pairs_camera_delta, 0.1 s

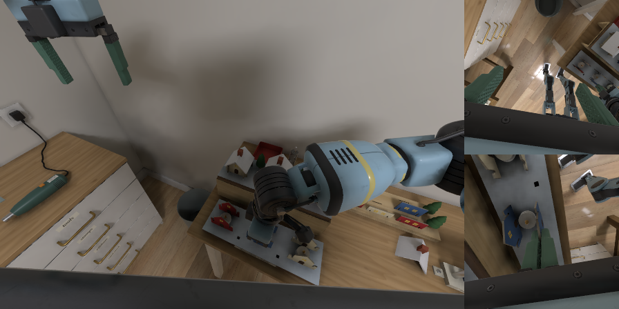R 77 210 493, -1 69 72, -42 65 -63, 2. L -266 -150 357, 0 69 73, 100 3 -3, 110. Base. Camera 1415, 0 -69 -72

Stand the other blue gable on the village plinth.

R: position x=+2 y=+0 z=+2 grip=-2 | L: position x=+0 y=+0 z=+0 | base forward=+0 left=+0 turn_left=+0.0
